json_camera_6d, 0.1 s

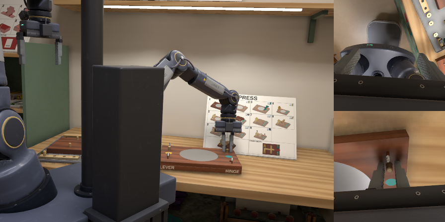R 261 166 1342, -5 100 -8, 100 5 -5, 19. L -404 -161 994, -4 98 17, 64 -10 76, 110. Base. Camera 436, 4 -98 -17
{"right": {"position": [0.261, 0.166, 1.342], "rotation": [0.044, 0.087, 0.995, 0.998, 0.046, -0.048], "gripper": 0.019}, "left": {"position": [-0.404, -0.161, 0.994], "rotation": [-0.770, -0.142, 0.622, 0.637, -0.105, 0.764], "gripper": 0.110}, "base": [0.000, 0.000, 0.000]}

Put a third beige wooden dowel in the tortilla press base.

{"right": {"position": [0.261, 0.166, 1.342], "rotation": [0.044, 0.085, 0.995, 0.998, 0.046, -0.048], "gripper": 0.022}, "left": {"position": [-0.404, -0.161, 0.994], "rotation": [-0.770, -0.143, 0.622, 0.637, -0.105, 0.764], "gripper": 0.110}, "base": [0.000, 0.000, 0.000]}
